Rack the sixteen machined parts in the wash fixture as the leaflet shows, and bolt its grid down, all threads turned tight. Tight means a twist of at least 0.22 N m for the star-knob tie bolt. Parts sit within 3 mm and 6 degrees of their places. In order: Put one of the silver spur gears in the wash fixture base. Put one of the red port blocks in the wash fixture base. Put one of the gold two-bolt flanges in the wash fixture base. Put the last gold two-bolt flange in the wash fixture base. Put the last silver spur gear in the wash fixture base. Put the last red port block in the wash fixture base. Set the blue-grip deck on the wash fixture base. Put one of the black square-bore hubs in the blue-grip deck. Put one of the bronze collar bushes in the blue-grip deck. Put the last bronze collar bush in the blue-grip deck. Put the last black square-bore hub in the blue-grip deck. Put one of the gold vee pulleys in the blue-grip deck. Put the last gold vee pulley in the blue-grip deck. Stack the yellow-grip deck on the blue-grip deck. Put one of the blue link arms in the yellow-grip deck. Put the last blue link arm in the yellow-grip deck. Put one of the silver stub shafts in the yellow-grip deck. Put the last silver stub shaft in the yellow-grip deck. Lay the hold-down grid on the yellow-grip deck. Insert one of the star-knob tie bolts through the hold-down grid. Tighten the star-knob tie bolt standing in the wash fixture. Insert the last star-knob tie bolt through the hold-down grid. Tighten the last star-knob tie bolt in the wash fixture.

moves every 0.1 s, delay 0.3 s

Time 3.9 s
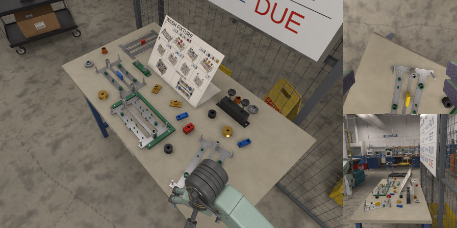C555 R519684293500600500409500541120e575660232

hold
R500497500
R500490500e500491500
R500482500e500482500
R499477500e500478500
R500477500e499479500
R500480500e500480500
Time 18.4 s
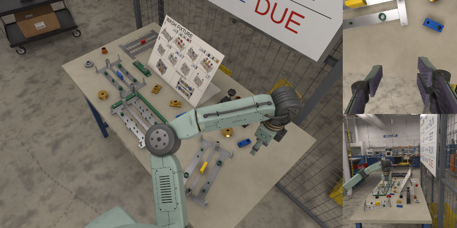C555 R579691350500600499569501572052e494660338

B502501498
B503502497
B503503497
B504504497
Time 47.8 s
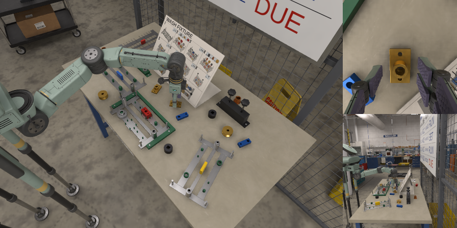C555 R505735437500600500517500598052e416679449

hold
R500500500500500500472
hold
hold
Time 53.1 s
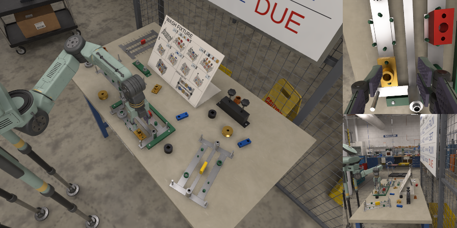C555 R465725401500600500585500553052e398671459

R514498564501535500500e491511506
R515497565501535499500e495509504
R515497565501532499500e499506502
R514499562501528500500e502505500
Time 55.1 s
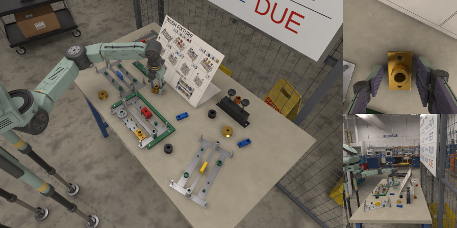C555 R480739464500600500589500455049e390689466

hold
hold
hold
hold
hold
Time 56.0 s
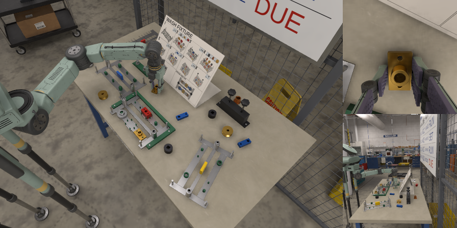C555 R480739464500600500589500455034e390689466

R490469487500489500500
R480463475500476500500
R472465465500463500500e479481504
R469472461499457500500e479480503
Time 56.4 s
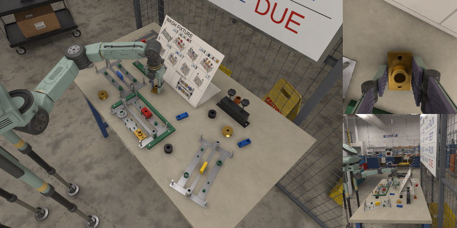C555 R479736463500600500590500457034e389687466

R469482461499456501500e480482502
R470501463499457501500e480490503
R472517466499460501500e483496503
R482527478499471501500
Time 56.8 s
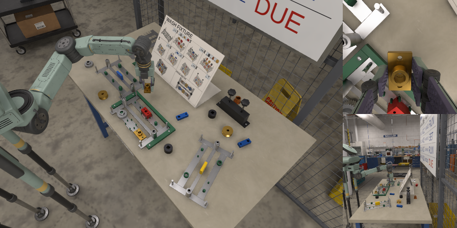C555 R468721449501600501600499506034e381678468

R493527491499482500500
R498518497499491500500
hold
hold
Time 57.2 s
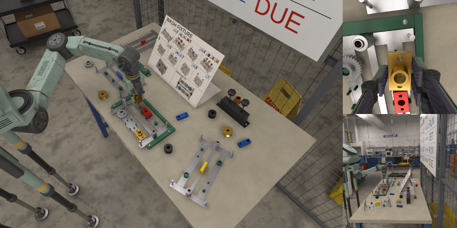C555 R457726435500600501582499558034e374676469

hold
R500500500
R500502499
R500504499
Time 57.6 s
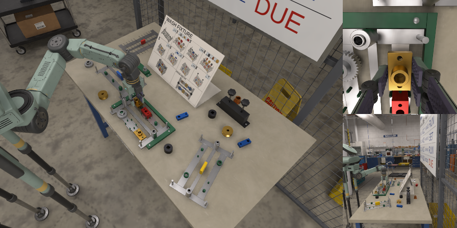C555 R456731434500600500577500564034e374679470

R500505500
R500505500
R500505500
R500505500
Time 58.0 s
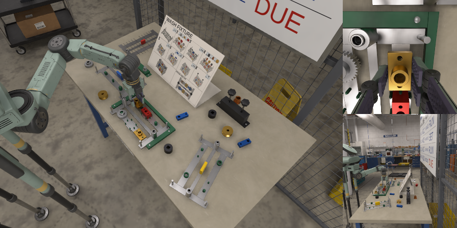C555 R456732434500600500577500564034e374679470

R500506500
R500505500
R500505500
Re499499500
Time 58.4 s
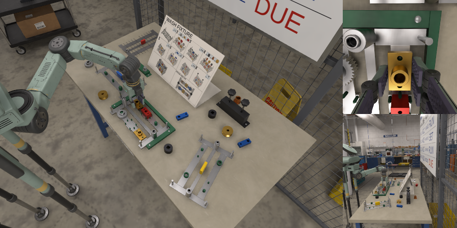C555 R457735434500600500577500564034e374681470

hold
hold
hold
R499501500500500500510
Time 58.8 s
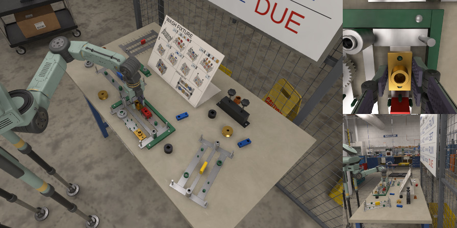C555 R457737434500600500577500564034e374681470

hold
hold
hold
R500492500
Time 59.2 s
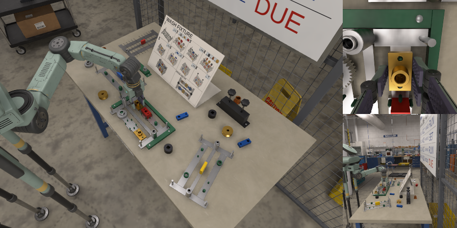C555 R456737434500600500577500564038e374681470

R500476500
R496464504e495482497
R487461513e484480498
R475467525e470487501
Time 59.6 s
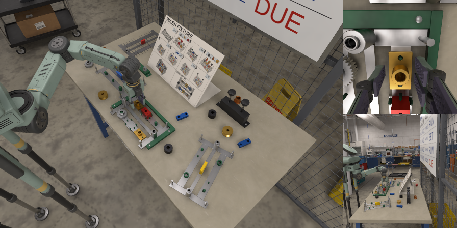C555 R456734434500600500577500564044e373681470

R464480536e457499504
R458493542e451505503
R455501545e445496497
R454503546e445492492
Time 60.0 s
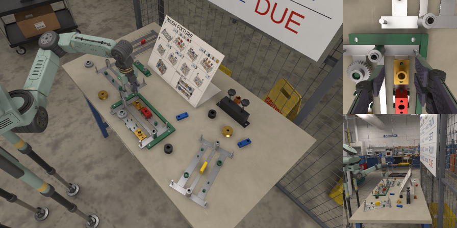C555 R448719442500600500577500564044e366674469

R454503545e451502492
R454503545e455510492
R454503546e459509490
R455503545e462495485
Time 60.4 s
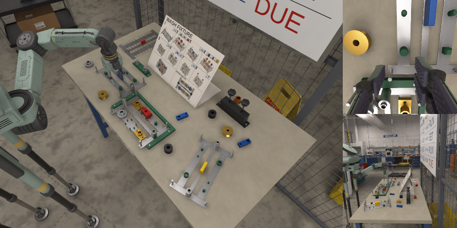C555 R428719462500600500577500564044e342673469

R454503545e464492483
R455502544e471499486
R456503544e477507490
R455504546e480508491
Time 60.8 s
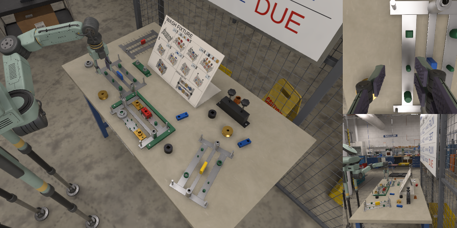C555 R408720482500600500577500564044e323675464

R456505544e485507493
R462508537e489508495
R475513525e493510498
R486514514e496507499
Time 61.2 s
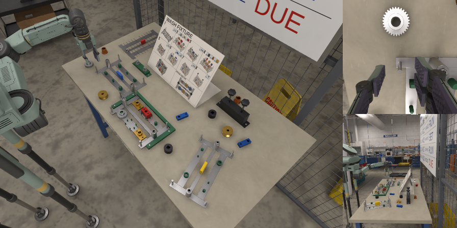C555 R388721502500600500577500564044e312677458

R496507505
R500502501
hold
hold
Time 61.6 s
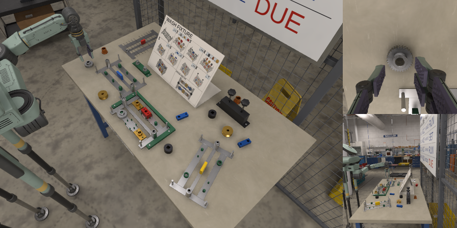C555 R378726512500600500577500564044e308681457

R499509501
R498518501
R498521500
R500517500
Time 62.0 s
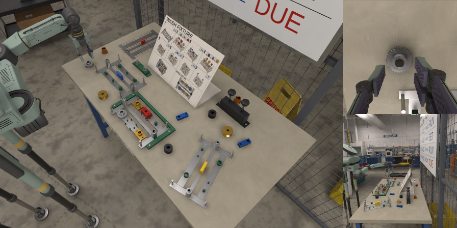C555 R378727512500600500577500564044e308681457

R500510500
hold
hold
hold
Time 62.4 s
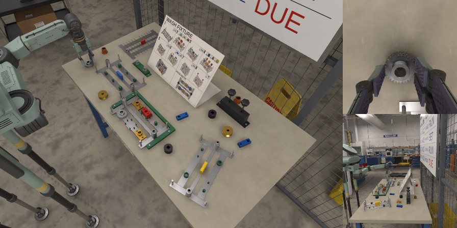C555 R377735512500600500577500564044e307685457

R500500500500500500474
hold
hold
hold
hold
